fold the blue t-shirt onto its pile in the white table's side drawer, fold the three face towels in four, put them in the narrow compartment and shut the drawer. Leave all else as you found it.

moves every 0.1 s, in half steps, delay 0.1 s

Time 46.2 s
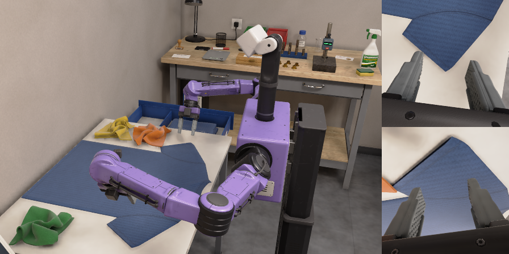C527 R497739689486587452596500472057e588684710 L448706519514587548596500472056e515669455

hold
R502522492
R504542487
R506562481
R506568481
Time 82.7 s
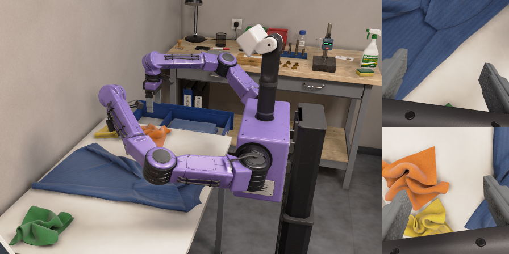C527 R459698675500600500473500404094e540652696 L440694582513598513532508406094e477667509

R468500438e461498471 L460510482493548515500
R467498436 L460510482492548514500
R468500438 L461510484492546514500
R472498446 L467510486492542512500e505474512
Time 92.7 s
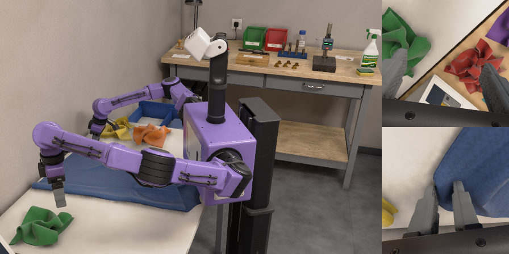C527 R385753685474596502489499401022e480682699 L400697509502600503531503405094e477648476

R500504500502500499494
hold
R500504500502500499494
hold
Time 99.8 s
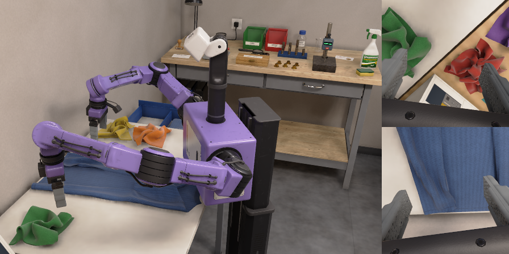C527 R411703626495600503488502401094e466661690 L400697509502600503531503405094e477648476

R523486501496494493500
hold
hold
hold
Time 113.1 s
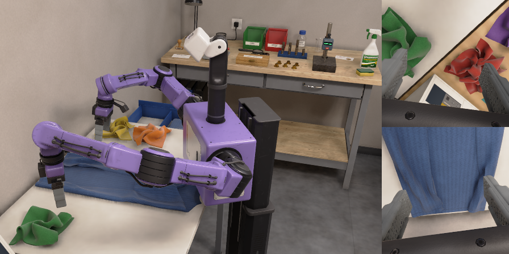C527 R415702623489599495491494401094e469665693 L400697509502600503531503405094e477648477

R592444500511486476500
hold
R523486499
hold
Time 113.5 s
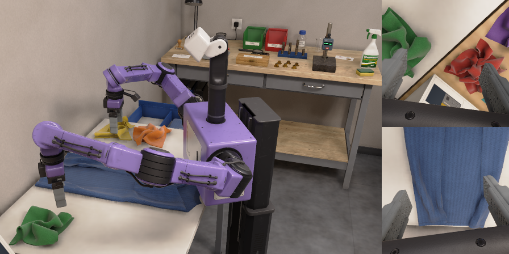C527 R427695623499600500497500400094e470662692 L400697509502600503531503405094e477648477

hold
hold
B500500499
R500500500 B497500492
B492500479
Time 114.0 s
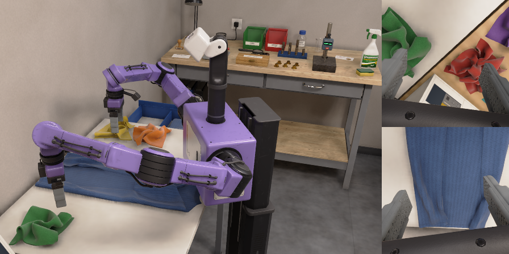C527 R427695623500600500497500400094e471662693 L400697509502600503531503405094e476648477

B485500464
L504496507 B479501453
R507498506 B473501443
B470501436
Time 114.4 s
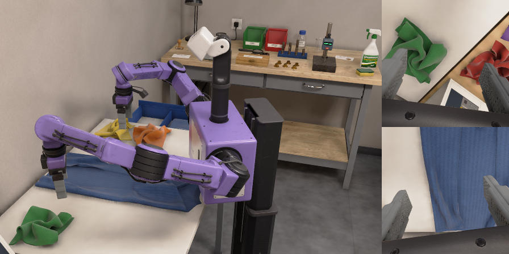C527 R437695634500600500487500401094e487662699 L399697524503600503521503402094e472648484

L502498501e501492504 B468501431
Re498506501 L500500500e503490505 B467502427
R502500501500502500500 B468502426
B470501431
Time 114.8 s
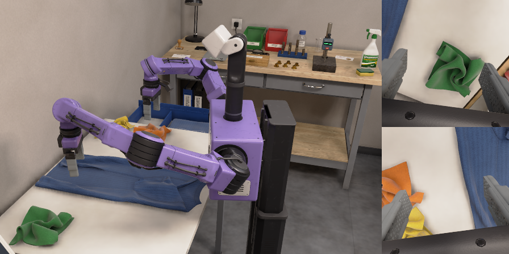C527 R464695655500600500467500405094e525662708 L404697554503600503501503400094e468647500

B474501440
R497500497 B478500450
B484500461
L497502497 B490500475
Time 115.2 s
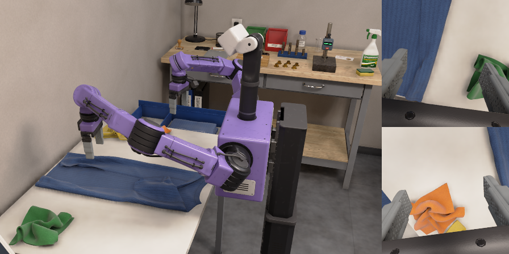C527 R493695668499600500449499414094e565663709 L415697581503600502482502402094e467647517

R494500498 L497502497 B494500488
L495502494e496510493 B491500496
B481500499
B467500500
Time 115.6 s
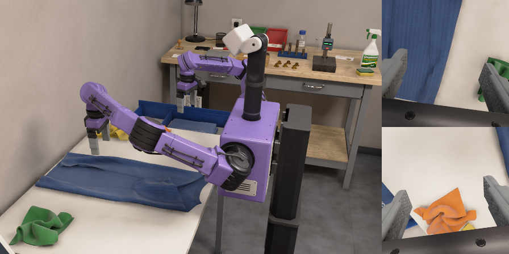C527 R498695670500600500446500416094e572663708 L418697585504600502479502402094e470647518

B454499503
B444499505
R505498497502498501500 L507496498 B436499504
B432499502
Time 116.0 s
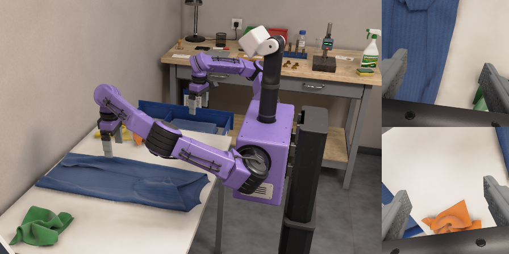C527 R517695664500600500447500415094e591663702 L436697579503600502479503402094e490648511

B430499502
B431499501
B434499500
B441499500
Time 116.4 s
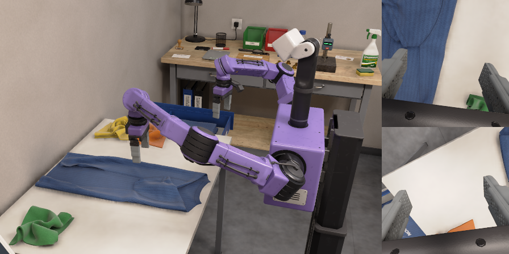C527 R543695656500600501448500415094e616662694 L463697570503600502480503402094e516648503

B450499500
B461500499
B474500498
B488500499
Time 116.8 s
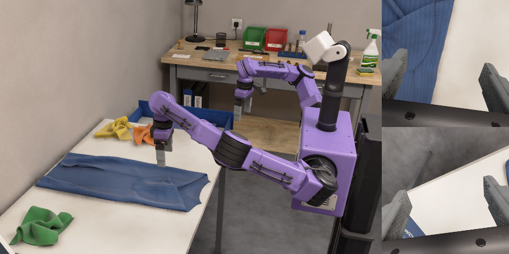C527 R560695651500600501448500414094e630662690 L480696565503600502480503402094e530648499

hold
R494502500
hold
hold
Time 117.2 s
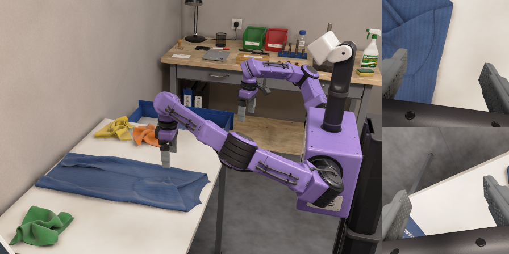C527 R562695650500600500448500415094e633662690 L482697564503600502480503402094e533648498

hold
hold
L496502501499498502500
L494502500499496504500
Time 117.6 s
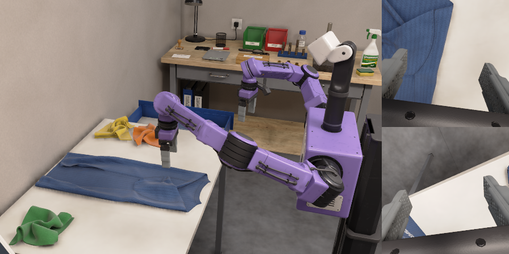C527 R562695650500600501448500415094e633662690 L483697565503600502480503402094e533648498

L491500502498492508500
L489498503498490512500
L482498503497486518500
L475498505498482522500
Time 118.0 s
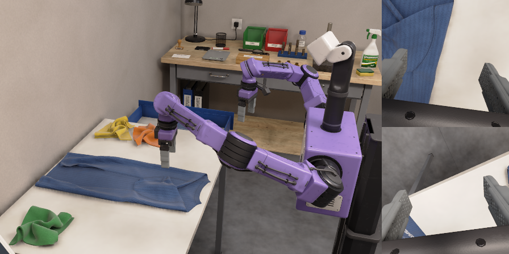C527 R562695650500600501448500415094e633662690 L481697565500600501483501401094e533648498

L471496508498476527500
L467492511501474532500
L466486515504470537500
L463482520506470542500
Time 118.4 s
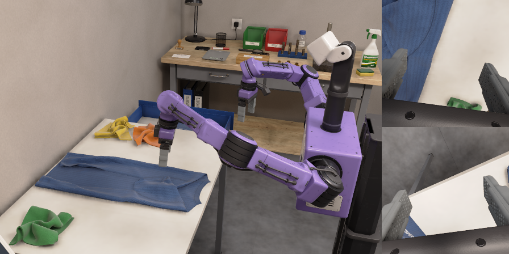C527 R562695650500600501448500415094e633662690 L477696566485599499496499400094e534647498

L459478525512468545500e509484498
L459474532517468547500e509482498
L459466538523466549500e511482499
L463458547531468551500e509482497
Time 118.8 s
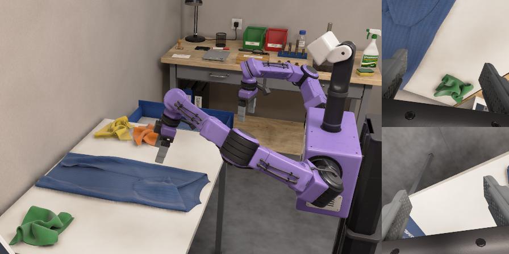C527 R562695650500600501448500415094e633662690 L471694569466594500510503401094e535645498

L469452555537470551500e511482497
L476446566545474551500e511482497
L486440573552480549500e512482495
L496438582560484545500e512482495
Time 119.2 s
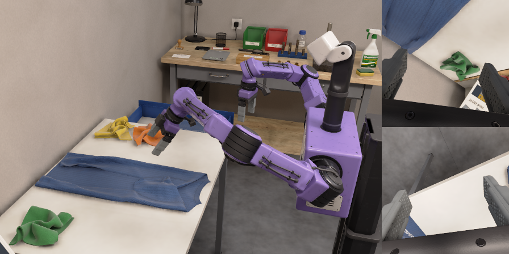C527 R562695650500600500448500415094e633663690 L466686578439579509524528407094e537641498

L503436587565492542500e511484493
L507438588570500538500e508488488
L514442586574510531500e506492481
L525450585577520523500e506494475
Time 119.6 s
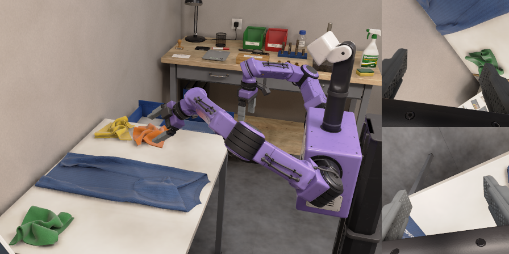C527 R562695650500600501448500415094e633662690 L465678589424560525520557420094e538640498

L542460584576530512500e504496472
L563474583573538501500e504498472
L587486580568546489500e502500471
L609502574559552478500e503500470
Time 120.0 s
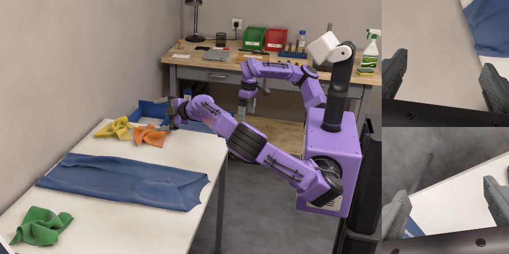C527 R562695650500600500448500415094e633662690 L470671602424537553505585448094e539639494

L629518564550558467500e505500470
L644538549537562455500e505502470
L657554534525562445500e505502470
L666570516510562438500e504502472
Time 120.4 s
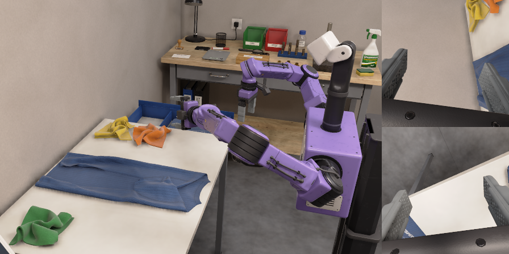C527 R562695650500600500448500415094e633663690 L490673614451526583509596474094e540639489

L674580498496560436500e504502472
L679582481482564442500e504502474
L671574466468570459500e503504476
L652562452460574482500e500508479
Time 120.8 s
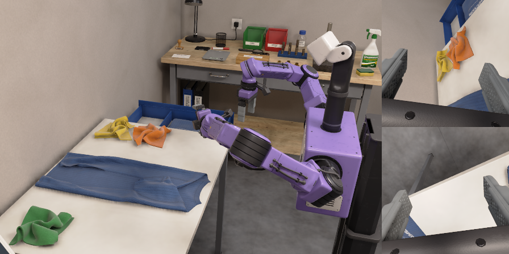C527 R562695650500600500448500415094e633662690 L516684614490536593529590468094e540639485

L625554437456574499500e497512482
L594554422450570512500e496512484
L562560410446562521500e496512486
L532562399442552526500e496512486
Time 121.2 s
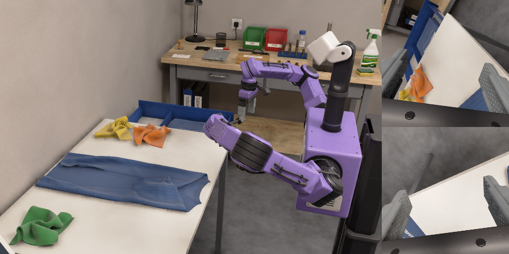C527 R562695650500600500448500415094e633662690 L536693605524556579514579440094e540640482

L504560395440542532500e497512489
L480556392440532534500e497510489
L461548394441524537500e497510491
L445540398444516540500e498508491
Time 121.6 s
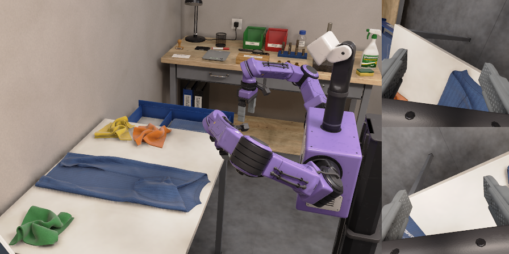C527 R562695650500600500448500415094e633662690 L538702590528580553487557419094e540642480

L437530404448510541500e498508493
L431518410453506540500e498506493
L429510418457502539500e498506493
L430502427462500537500e499504496
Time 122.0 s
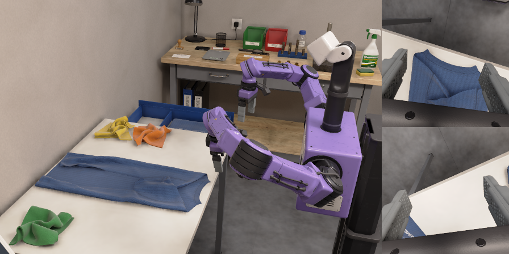C527 R562695650500600501448500415094e633662690 L529706575512595528473530408094e539643478

L435498437467498532500e499504496
L441492447472498529500e501502496
L451490456478498525500e499502496
L460490465484498520500e501502498
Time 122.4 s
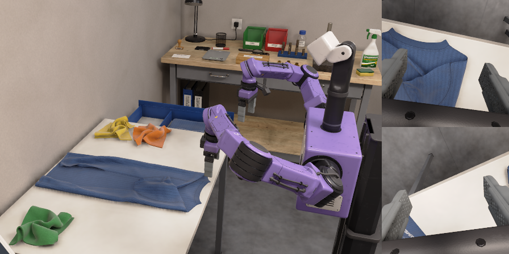C527 R562695650500600500448500415094e633663690 L519706566495599511471509405094e539644478

L472492475487498515500e501500498
L482496484
hold
hold
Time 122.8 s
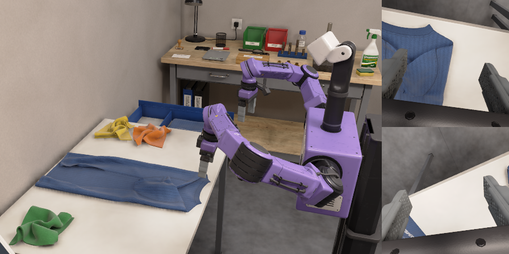C527 R562695650500600501448500415094e633663690 L515705562488599505471501404094e539644477

hold
R475508474501494502490 L500500500500500500490
R452516446503488505480 L500500500500500500480
R429522422504484507500
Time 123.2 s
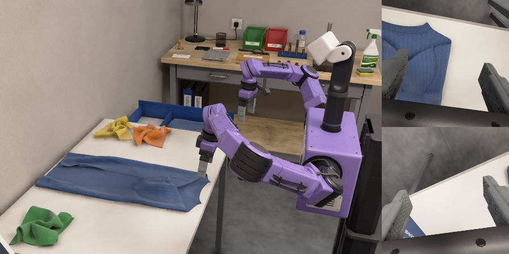C527 R561695649499600501449500414074e630661689 L514705562487599504471500404074e539644478

R419524409503482509490 L499500498500500500490
R415526406503480511500e402462471
R415526406503480511490e399472468 L500500500500500500490
R417526406502480513500
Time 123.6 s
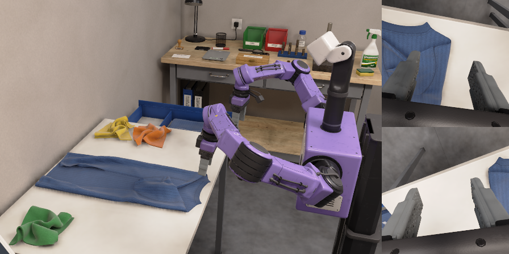C527 R549699636496600503457501410054e616654685 L514705561487599504471500404054e539644477

R417526406502480513490 L500500500500500500490
R415526406502480513500 L500500500
R421524409503480511500e407492449
R441518432502484509500
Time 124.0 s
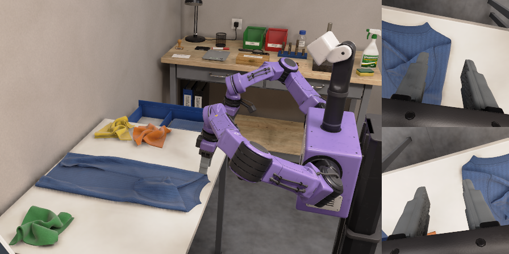C527 R537703622490599504466501406044e601651678 L514705561487599504471500404044e539644478

R465510458
hold
hold
hold
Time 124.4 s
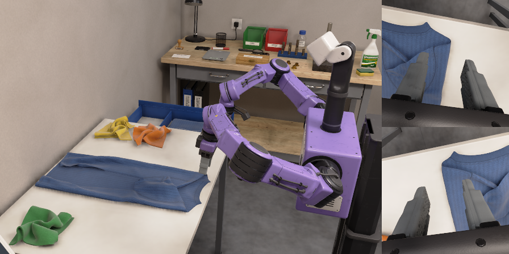C527 R531705615487599504472500404044e595651675 L514705561487599504471500404044e539644478

hold
hold
hold
R489526501504500514500 L488524507504500514500
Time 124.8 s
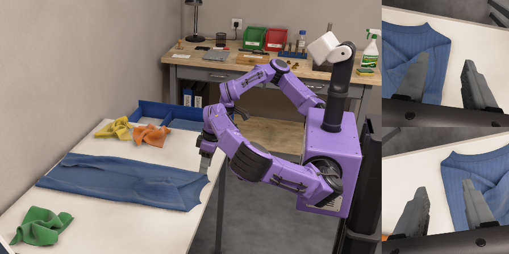C527 R531705615486599504472500404044e595651675 L514705561487599504471500404044e539644478

R479552502511500526500 L476550512506500529500
R468574503514500538500 L464574516509500540500e484528499
R464582502516498544497e490538512 L461582520511500547497e482530503
R462582501515498546497e487542509 L460584521513502548500e479534506
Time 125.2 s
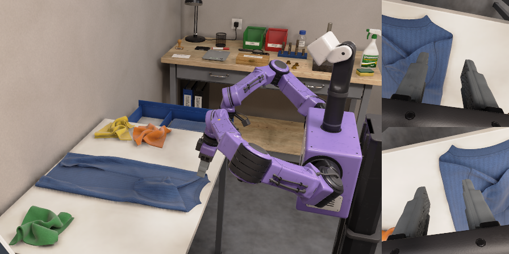C527 R528710615477597508472501404044e595653675 L512710563477597506472499404044e539645478

R465582500517498547500e482544505 L460582521512502550500e480534513
R465582500517498547500e477544499 L462580522512502550500e476536518
R465582498517498547500e472544496 L463582520512502550500
R465582498517498547500e467550492 L462580522513502548500
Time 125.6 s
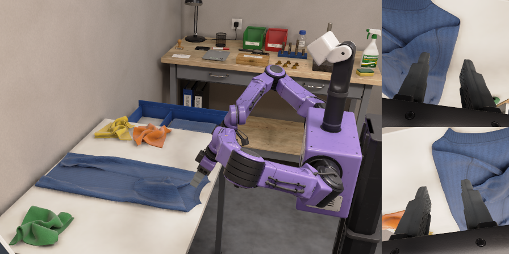C527 R522725616453586517472503404041e591661676 L504724566451586511472497404041e534652480

R465580498515498546500 L462580522513502548500
R465580498515498546500 L462578522513502548500
R467576498515498546500 L465578521511504547500
R473568500512498535500 L472568517508504536500
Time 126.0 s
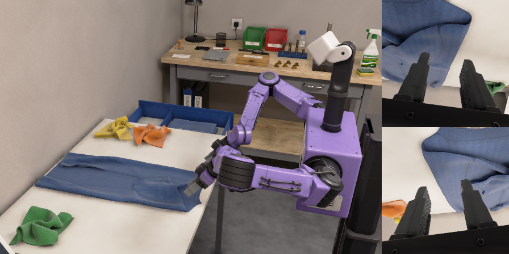C527 R517737616434571523471505404041e585669674 L498737569431571516473495404041e530660487

R479556502 L480558513
R482546503 L483546509
R486542504 L486542506
R491536503 L489534503
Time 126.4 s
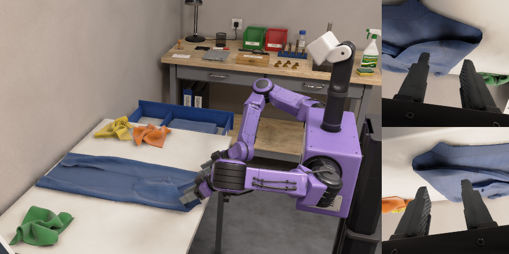C527 R513746616426562526471505404041e582674671 L495746571424562519472495404041e528666492

R493528502 L495528503
R498524499 L498522501
R501520498 L500520500
hold
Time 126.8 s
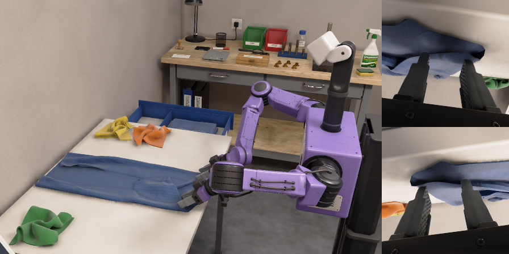C527 R512750616425561526471505404041e581676670 L494750571423561519472495404041e527668493

R500508500500498500497 L500508500
R500504500500498500496 L500504500500500500497
L500504500500500500496
R499502502500500500503
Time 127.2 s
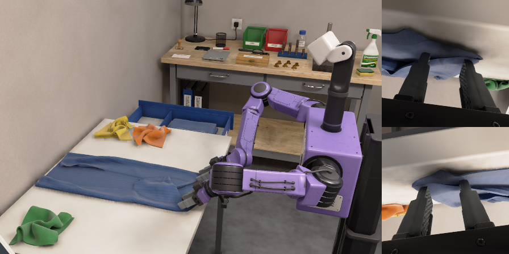C527 R512751616425561525472505404037e581677670 L494751571423561519472495404038e527668493

L501504498500500500503
hold
hold
hold
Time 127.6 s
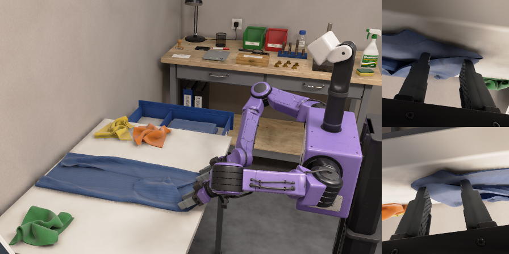C527 R512751616425561525472505404040e581677670 L494751571423561519472495404040e527669493

hold
R499504498501500498492 L499504502501500498492
R499502496501500498490 L501504504499500498490
R498502493501500498495e497508497 L500504506499500498495
R498502493498500499490 L502504507498500499490
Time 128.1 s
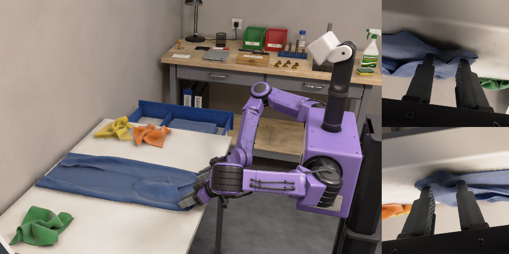C527 R512751616425561525472505404027e580677670 L494751572423561519472495404028e527669494

R497502495 L502504507
R497502495500500500496 L502504507500500500496
R498502493 L502502507
R496502493501500498493 L502504507501500498493
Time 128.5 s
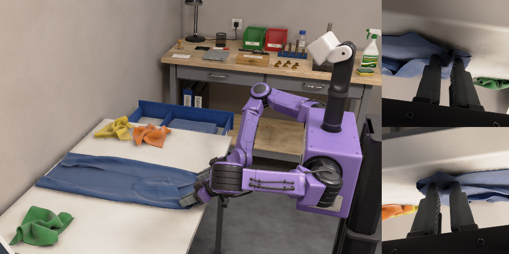C527 R512751615425561525472505404017e580678670 L494751573423561519472494404017e527669495

R496502493 L502504507
R496502493498500499497 L502504507501500498497
R496500493 L503502509
R498500493
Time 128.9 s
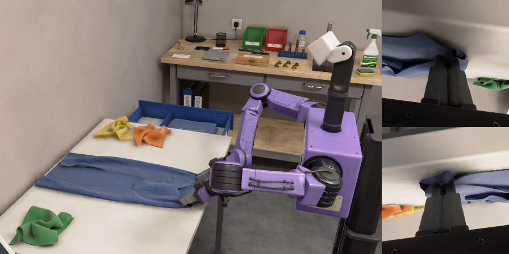C527 R511751614425561525472505404004e579678669 L494751574423561519472495404006e527669496

R498500491500500500500 L503502509
R498502493
R498502493 L502502507500500500490
hold
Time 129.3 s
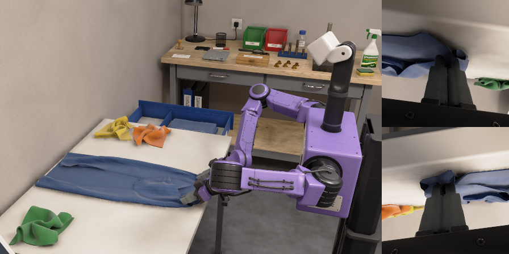C527 R511751613425561525472505404004e579678668 L495751575423561519472495404004e527669497

hold
L501502502501500498500
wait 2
L500502500
hold
R500500500
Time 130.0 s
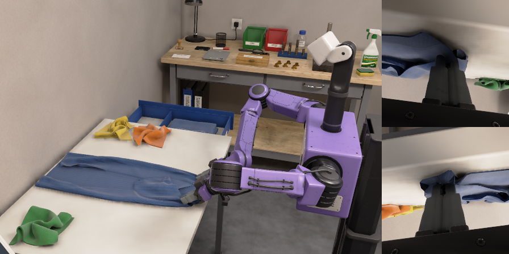C527 R511751612425561525472505404004e578678668 L495751575423561519472495404004e527669497

R502490501499500498500 L502492499499500498500
R504480499499500496500 L504482499499500496500
R504470499498500493500 L507472498498500493500
R507464498498500493500 L509464498498500493500e505478485
R509454497497502489500 L511452497497498489500e508468481
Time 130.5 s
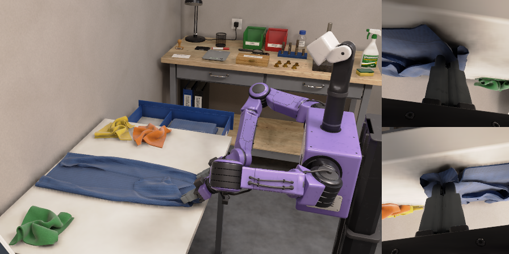C527 R511749612426562525472505404004e579676668 L495749575424562519472495404004e527667496

R514442496496502486500 L514444496496498486500e509462476
R516434494495502482500 L516434496495498482500e514454475
R518430495494502479500 L518430495494498479500
R519428493494500479500 L518428495494498479500
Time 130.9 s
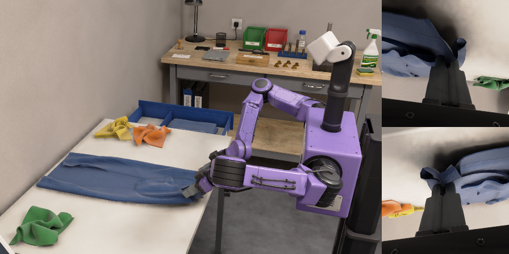C527 R513740612431569524472505404004e582669670 L497740574429568517472495404004e529660492

R521428494494500477500 L521428494494498477500
R528426492493500475500e523452507 L527426493493500475500
R533422489492502472500e523454507 L534422491492500472500
R539420487490502470500e524454505 L539418489490500470500
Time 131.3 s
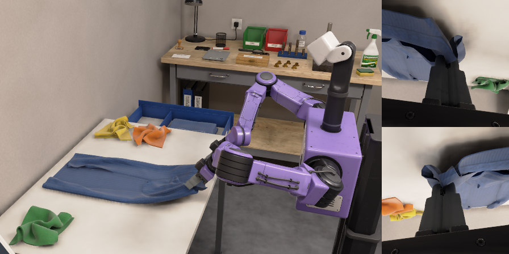C527 R517729611440577522472505404004e585662671 L500729573438577514472495404004e532653488

R541418487491502468500e523452501 L541416487491498468500
R541418487491502468500e521452498 L541416487491498468500
R543418488491502468500e520454496 L543418488491498468500
R548420485491502468500 L548422485489498467500
